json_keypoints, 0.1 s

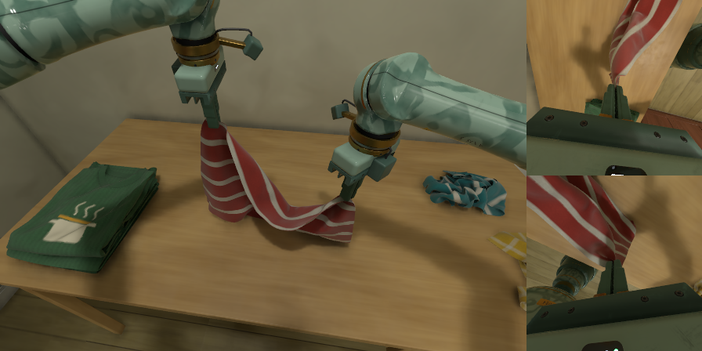R 450 -113 1066, 0 1 -100, 68 -74 0, 2. L 517 164 1163, 11 0 -99, -99 0 -11, 2. Base. Head 8 45. Camera 136 11 1408, 70 10 -71, 14 -99 0
{"right": {"points": [449.5, -113.5, 1185.6, 442.6, -104.6, 1065.6, 457.4, -120.7, 1065.6]}, "left": {"points": [503.6, 163.6, 1282.4, 505.9, 163.8, 1162.0, 527.6, 163.8, 1164.4]}, "base": [0.0, 0.0, 0.000], "head": [0.140, 0.787]}

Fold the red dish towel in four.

{"right": {"points": [450.6, -129.6, 1209.1, 442.4, -121.7, 1089.1, 459.5, -135.8, 1089.1]}, "left": {"points": [494.5, 172.3, 1287.2, 492.9, 172.1, 1166.7, 516.0, 172.1, 1168.6]}, "base": [0.0, 0.1, 0.000]}
